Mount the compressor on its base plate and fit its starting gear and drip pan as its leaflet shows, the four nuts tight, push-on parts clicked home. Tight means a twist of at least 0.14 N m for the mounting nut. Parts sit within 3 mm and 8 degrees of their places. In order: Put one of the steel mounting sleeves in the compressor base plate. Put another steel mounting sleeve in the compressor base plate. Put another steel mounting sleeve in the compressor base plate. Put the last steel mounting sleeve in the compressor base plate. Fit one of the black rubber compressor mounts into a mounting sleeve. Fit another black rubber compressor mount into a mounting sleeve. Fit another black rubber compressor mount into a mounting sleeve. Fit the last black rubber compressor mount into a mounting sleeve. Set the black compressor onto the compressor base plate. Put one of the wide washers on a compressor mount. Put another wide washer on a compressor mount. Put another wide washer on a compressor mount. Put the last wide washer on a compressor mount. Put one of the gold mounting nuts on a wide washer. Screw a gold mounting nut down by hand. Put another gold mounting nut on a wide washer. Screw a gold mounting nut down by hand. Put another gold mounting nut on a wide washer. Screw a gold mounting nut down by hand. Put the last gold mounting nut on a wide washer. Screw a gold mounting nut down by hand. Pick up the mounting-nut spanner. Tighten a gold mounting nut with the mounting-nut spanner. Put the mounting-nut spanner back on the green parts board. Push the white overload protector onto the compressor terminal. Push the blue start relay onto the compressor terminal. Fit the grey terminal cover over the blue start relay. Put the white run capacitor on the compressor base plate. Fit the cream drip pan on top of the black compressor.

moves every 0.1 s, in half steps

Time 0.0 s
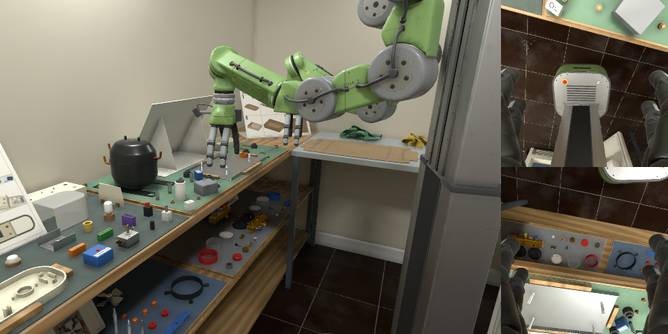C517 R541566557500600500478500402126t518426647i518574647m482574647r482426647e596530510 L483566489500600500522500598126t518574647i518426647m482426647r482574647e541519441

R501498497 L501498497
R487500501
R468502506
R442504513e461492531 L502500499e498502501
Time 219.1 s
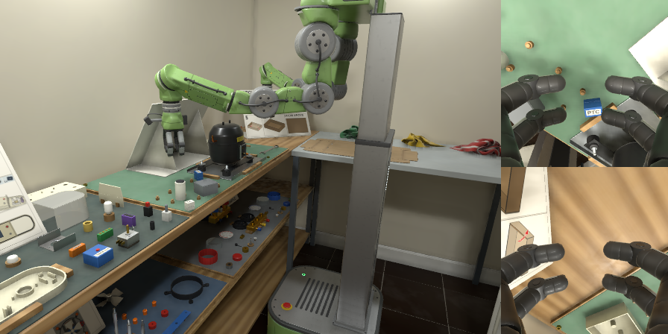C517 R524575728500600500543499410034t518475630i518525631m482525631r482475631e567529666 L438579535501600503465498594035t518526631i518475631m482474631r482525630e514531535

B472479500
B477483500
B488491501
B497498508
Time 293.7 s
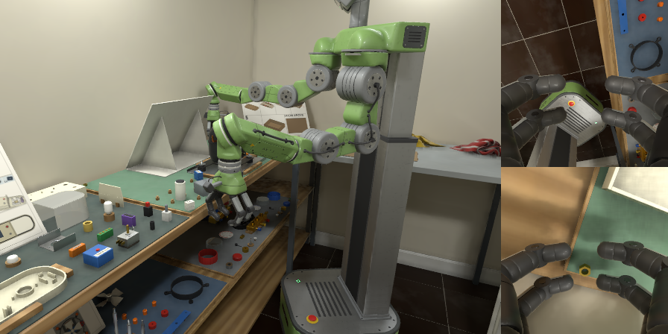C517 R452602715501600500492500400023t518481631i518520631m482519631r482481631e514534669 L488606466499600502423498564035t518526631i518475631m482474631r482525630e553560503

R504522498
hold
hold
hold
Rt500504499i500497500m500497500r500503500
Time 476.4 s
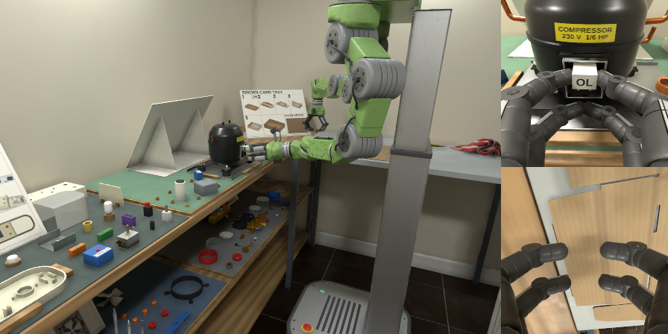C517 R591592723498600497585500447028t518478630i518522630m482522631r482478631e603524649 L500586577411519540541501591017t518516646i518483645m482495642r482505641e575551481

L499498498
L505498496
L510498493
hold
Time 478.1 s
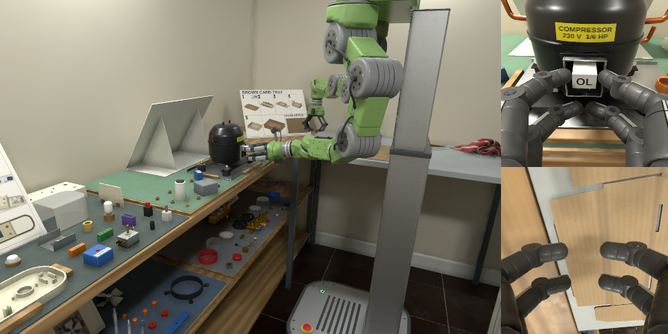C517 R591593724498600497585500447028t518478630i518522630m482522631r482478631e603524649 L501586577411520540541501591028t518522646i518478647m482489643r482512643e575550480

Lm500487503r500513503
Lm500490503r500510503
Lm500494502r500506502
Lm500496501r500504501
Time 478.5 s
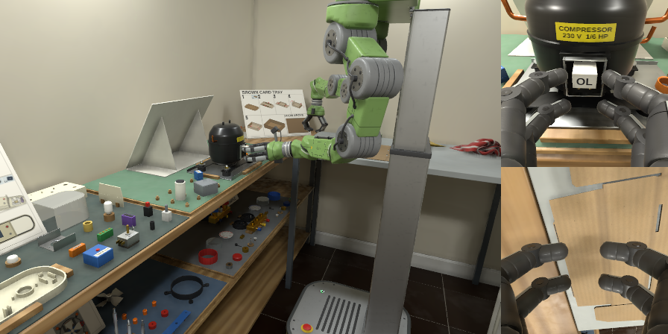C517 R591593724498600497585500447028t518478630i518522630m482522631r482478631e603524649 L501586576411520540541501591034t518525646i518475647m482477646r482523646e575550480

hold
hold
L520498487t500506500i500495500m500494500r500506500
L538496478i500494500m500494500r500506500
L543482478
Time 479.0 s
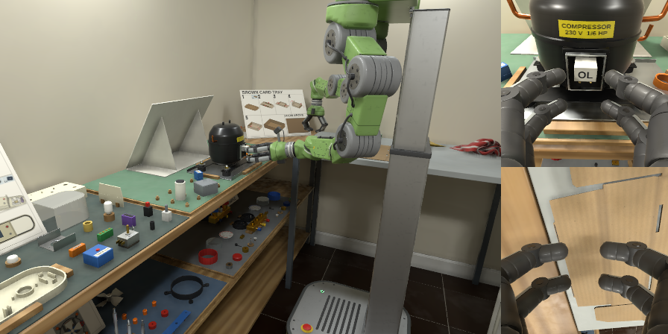C517 R591593724498600497585500447028t518478630i518522630m482522631r482478631e603524649 L505585574411520540541501591041t518529646i518472647m482472646r482528646e573549477

L534460483m500497500
L520426491
L505402496498498496500
L489398496490498472500
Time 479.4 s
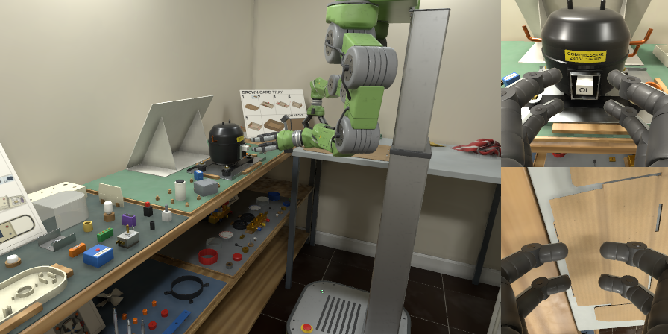C517 R591593724498600497585500447028t518478630i518522630m482522631r482478631e603523650 L509572572411521540541501591045t518531646i518469647m482469646r482530646e571545472

L480406494478502446500
L475426498472506427500
L470446501469508415500
L461458500476502412500
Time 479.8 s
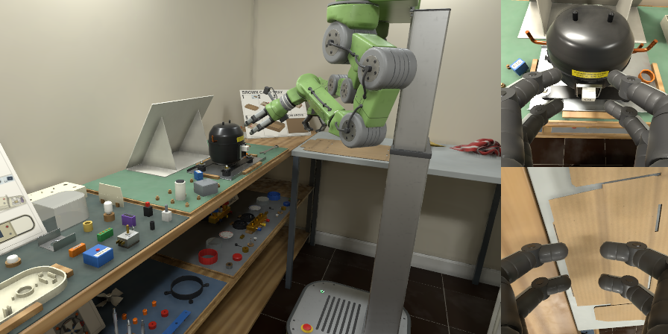C517 R591592723498600497585500447028t518478630i518522630m482522631r482478631e603524649 L504558572434567533542498591046t518531646i518469647m482469646r482531646e577542486

L452462495486490414500
L436466485499468426500
L418470478514438443500
L409482469521416460500
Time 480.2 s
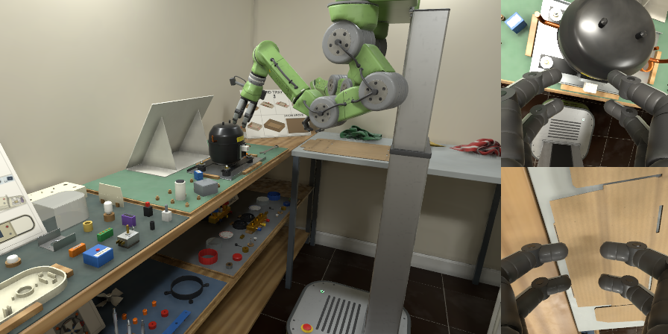C517 R591593724498600497585500447028t518478630i518522630m482522631r482478631e603524649 L491552570472593523515481597046t518531646i518469647m482469646r482531646e559535512

L408490460525408473500
L407498454519420474500
L407504445505442467500
L414518440492466458500e396452518
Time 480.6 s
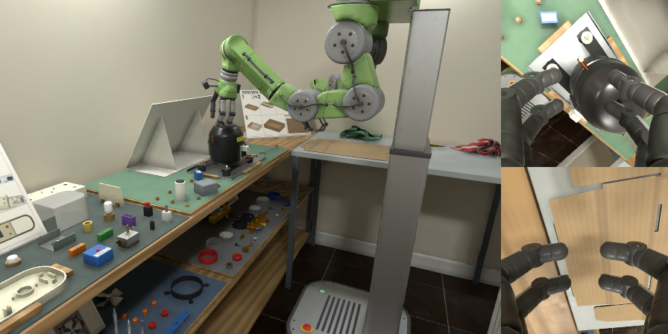C517 R591592723498600497585500447028t518478630i518522630m482522631r482478631e603524649 L471551560482596520456474586046t518531646i518469647m482469646r482531646e542530517

L428540442485490452500
L445564450485504456500
L468588462489508470500e443486504
L485602476493506485500e474518501
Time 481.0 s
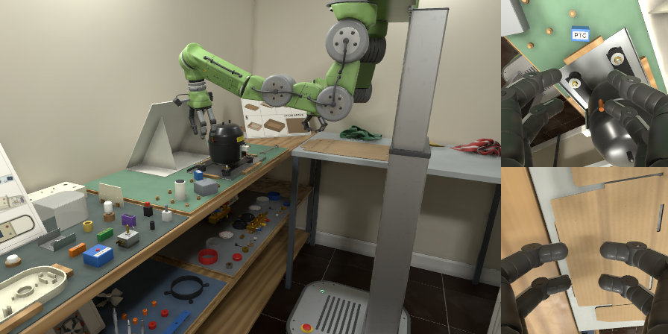C517 R590593724499600497585499447028t518478630i518522630m482522631r482478631e603523649 L460564550513599510449498586046t518531646i518469647m482469646r482531646e523521519

L495610489498504495500
L500600496
L502580499
L502554499
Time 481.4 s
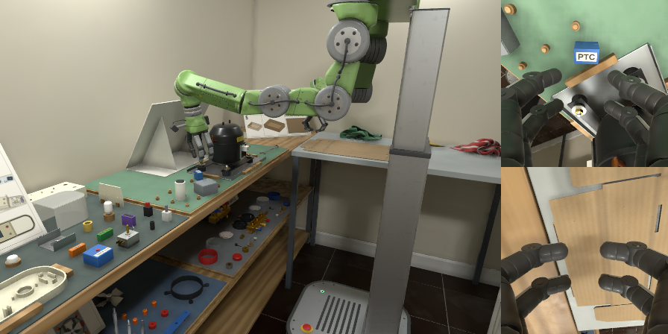C517 R591593724498600497585500447028t518478630i518522630m482522631r482478631e603523649 L459584549516598509450500587046t518531646i518469647m482469646r482531646e522530519

L502526499
L504508498
L504500498
hold
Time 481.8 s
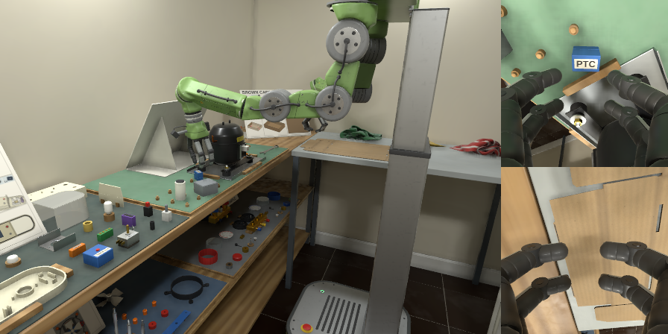C517 R591593724498600497585500447028t518478630i518522630m482522631r482478631e603523649 L459587549515598509450500587046t518531646i518469647m482469646r482531646e523532519

hold
L501520497
L500538500
L500544500
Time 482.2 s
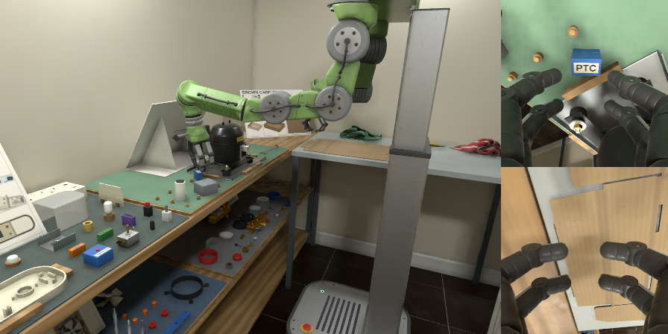C517 R591593724498600497585500447028t518478630i518522630m482522631r482478631e603523649 L459591549515598509451500587046t518531646i518469647m482469646r482531646e523534519

L500538500
L503524497
L503508497
hold
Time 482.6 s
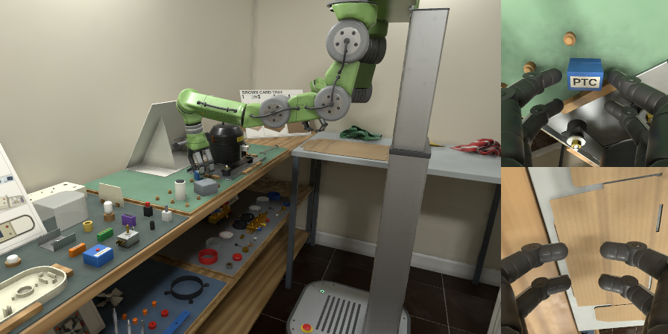C517 R591593724498600497585500447028t518478630i518522630m482522631r482478631e603523649 L459597549515598509451500587046t518531646i518469647m482469646r482531646e523537519

hold
Lt500495500i500506500m500505500r500495500
Lt500489500i500511500m500511500r500489500
Lt500488500i500512500m500512500r500489500
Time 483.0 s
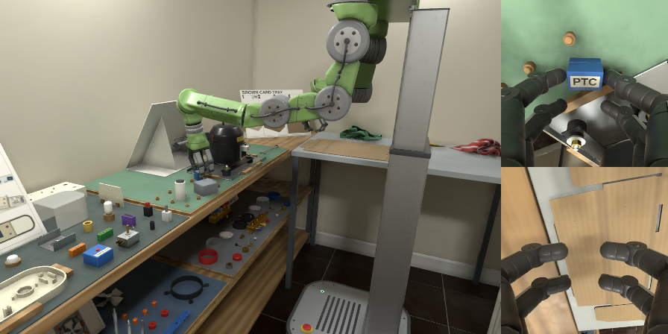C517 R591593724498600497585500447028t518478630i518522630m482522631r482478631e603523649 L459597549515598509451500587032t518524647i518475647m482475647r482524646e523537519

Lt500497499i500505499m500505499r500496499
Lt500491497i500515495m500513496r500488496
Lt500483492i500527488m500522490r500478490
Lt500477490i500532485m500527487r500473487
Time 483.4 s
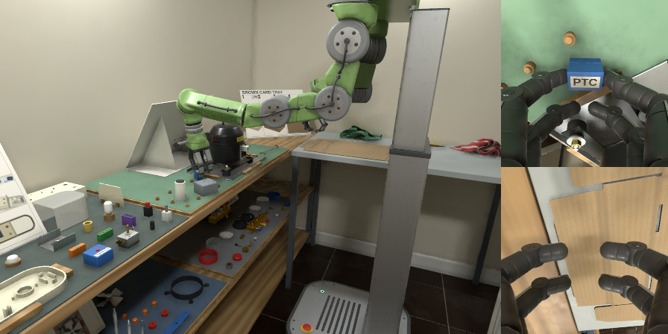C517 R591593724498600497585500447028t518478630i518522630m482522631r482478631e603523649 L459597549515598509451500587028t518522646i518478646m482493641r482507641e523537519

Li500530486m500518491r500481491
Lt500476491i500533485m500514494r500486494
hold
hold
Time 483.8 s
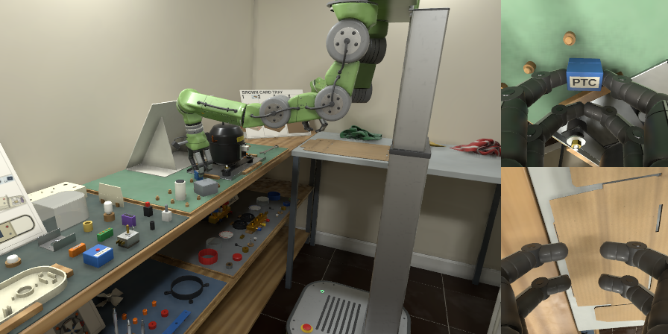C517 R591593724498600497585500447028t518478630i518522630m482522631r482478631e603523649 L459597549515598509451500587028t518521646i518478646m482495641r482505641e523537519

hold
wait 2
L503482497t501478491i500532487m500512494r500488494
L511468495501502502500
L540468486503508512500
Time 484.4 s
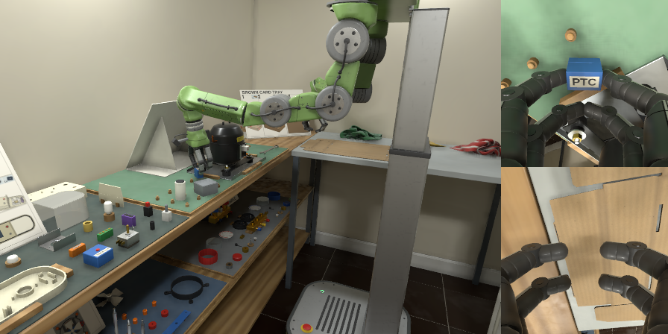C517 R591593724498600497585500447028t518478630i518522630m482522631r482478631e603523649 L459594549515598509451500587028t518521646i518478646m482495641r482506641e524536519

L572478479506516519500t500479492i500531487m500511495r500489495
L597486482508522523500t499480492i500530487m500510495
L608490491508526523500r500490495
L609496508506528517500i500529488m500509495
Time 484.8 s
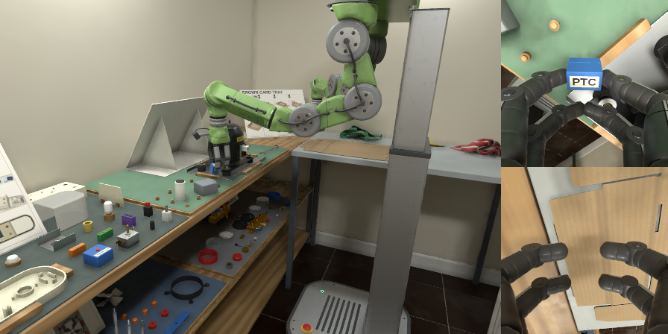C517 R591592724498600497585500447028t518478630i518522630m482522631r482478631e603523649 L477590546499599513465487593028t518521646i518478647m482495641r482506641e548543511

L604502526504530514500
L598508543504534524500
L591510551507536541500t501481492i500528488r500491495
L579510550510536561500
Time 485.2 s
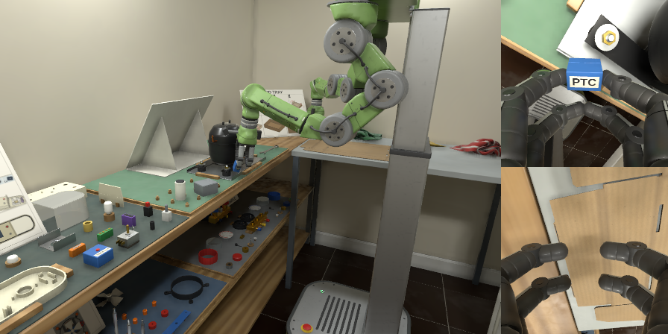C517 R591593724498600496585499447028t518478630i518522630m482522631r482478631e603523649 L497591555483597518491480598028t518521646i518478647m482494641r482506641e571548502

L568508544512536580500
L555506539512530591500
L542506536511526592500t500480492i500530487m500510495r500490495
L533506535509522588500
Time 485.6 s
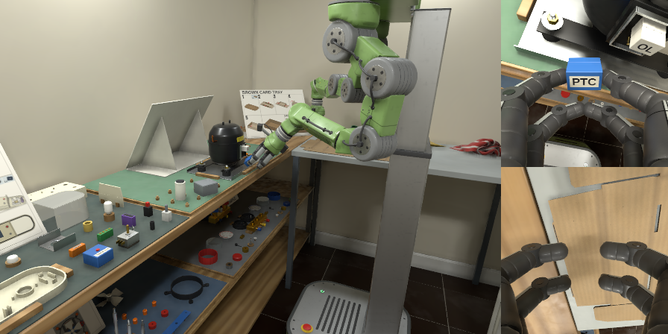C517 R591592723498600497585500447028t518478630i518522630m482522631r482478631e603523649 L508591563435569531526481595028t519521646i518478647m482494641r482506641e584551476

L528508533506518587500
L523506531505514579500
L519504527503508565500
L512502517502504543500
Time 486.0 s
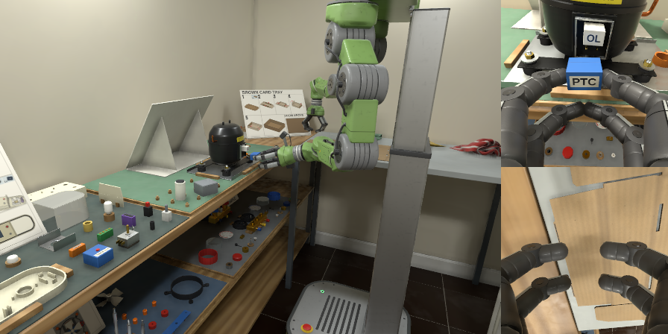C517 R591593724498600497585500447028t518478630i518522630m482522631r482478631e603523649 L512591570412526540541498591028t519521646i518478647m482494641r482506641e570556470

L507500506
hold
hold
hold
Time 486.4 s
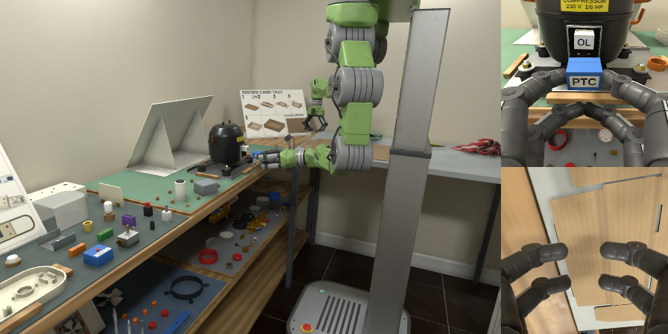C517 R591593724498600497585500447028t518478630i518522630m482522631r482478631e603523649 L512591571411518541542501591028t519521646i518478647m482494641r482506641e569558471

hold
L488502503498500501500t499480492i501529487
L475502509496500500500i501529487
L468500512i501529487
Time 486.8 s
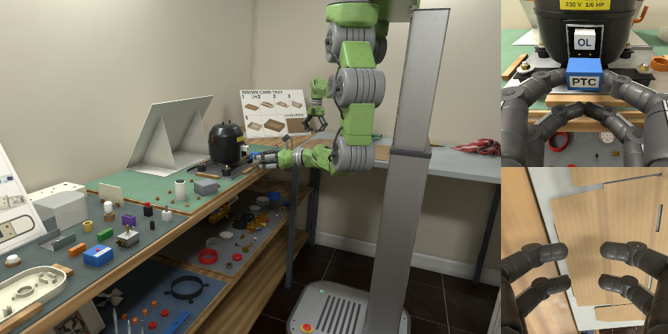C517 R591593724498600497585500447028t518478630i518522630m482522631r482478631e603523650 L510592572411519541542502591028t518521646i518478647m482494641r482506641e571558473

L468498512i501529487
L474498510i501529487
L479500507i501529487
L483498506i501529487
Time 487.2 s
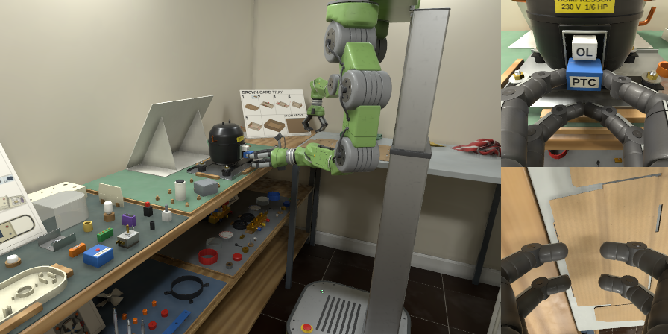C517 R591593724498600497585500447028t518478630i518522630m482522631r482478631e603523649 L504592575411519541542503591028t518521646i518478646m482494641r482506641e574559476

L486498504i501529487
Li501530487
hold
hold
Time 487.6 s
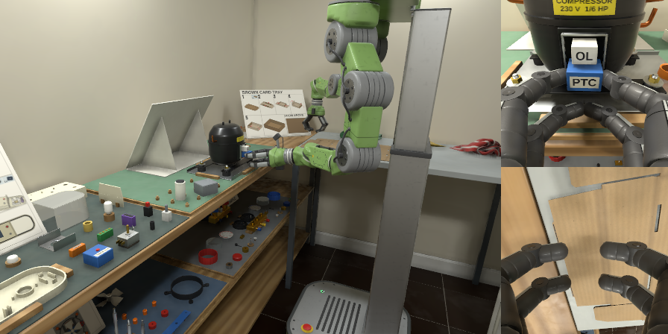C517 R591592723498600497585500447028t518478630i518522630m482522631r482478631e603523649 L503592576411519541542503591028t518521646i518478646m482494641r482506641e575560477

L490500502
L485500505t501479492i501530487m500511494r500489495
L481500506
L480500509
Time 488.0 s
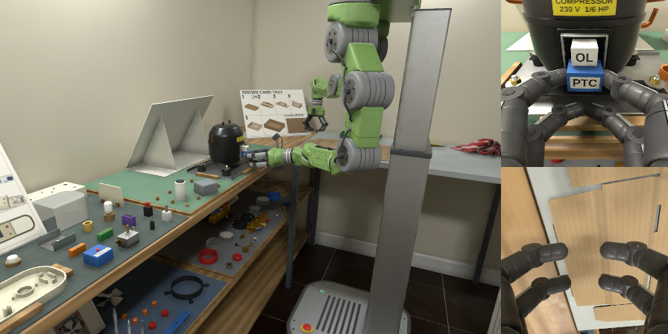C517 R591592723498600497585500447028t518478630i518522630m482522631r482478631e603523649 L501592576411518541542503591027t518522646i518478646m482494641r482506641e575560478

L481500506t500478491i501531487m500512494r500488494
hold
L495498502
L500498500
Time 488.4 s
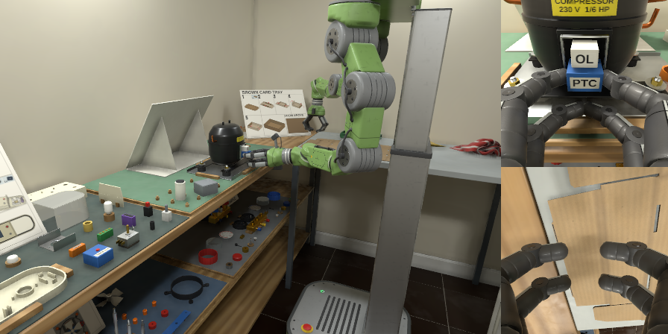C517 R591592723498600497585500447028t518478630i518522630m482522631r482478631e603523649 L501592576411518541542503591028t518521646i518478646m482494641r482506641e575560478

L505500496
L510498493
hold
hold
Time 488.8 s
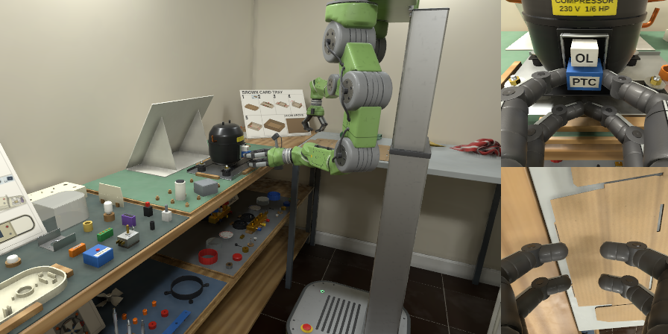C517 R590593724498600497585499447028t518478630i518522630m482522631r482478631e602523649 L501592576411519541542502591028t518521646i518478646m482494641r482506641e575560478

hold
hold
L505500496t500484494i500524491m500508496r500492496
L501500497t500494499i500508498m500503499r500497499
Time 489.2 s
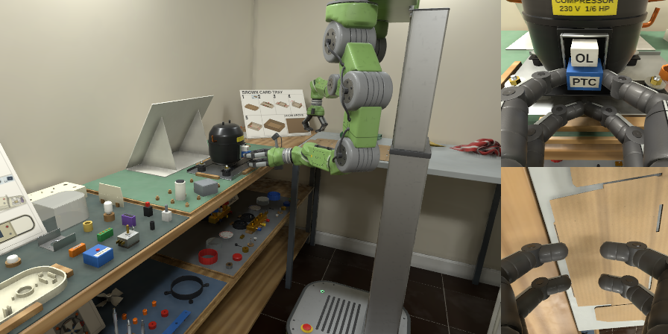C517 R591593724498600497585500447028t518478630i518522630m482522631r482478631e603523649 L501592576411519541542502591028t518522646i518478647m482494641r482506641e575560478

Lt500501500i500499500m500499500r500501500
Lt500501500i500499500m500499500r500501500
Lt500501500i500498500m500498500r500502500
Lt500502500i500498500m500498500r500502500
